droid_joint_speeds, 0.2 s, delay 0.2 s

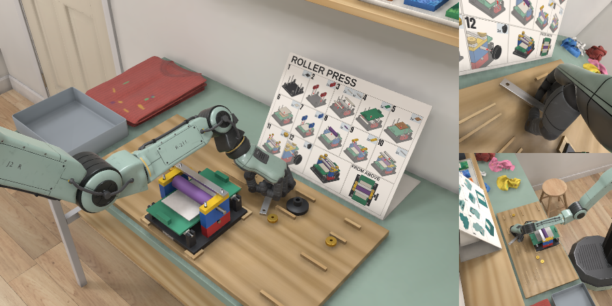R joints -13 35 56 -35 -73 67, 769 48 18, 2 -3 -100, 65 -76 3, 9, tips 22 36 128, 24 76 130, 8 52 89, -13 48 80. Torso joints 675. Base. Camera 174 -765 965, 40 67 -62, 84 -54 -4

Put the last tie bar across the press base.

[0.00, 0.00, 0.00, 0.00, 0.00, 0.00, 0.96, -0.002, 0.004, -0.008, 0.003, -0.005, -0.007, 0.000, -0.001, -0.007, 0.000, -0.001, -0.006, 0.000, 0.000, 0.000, 0.00]
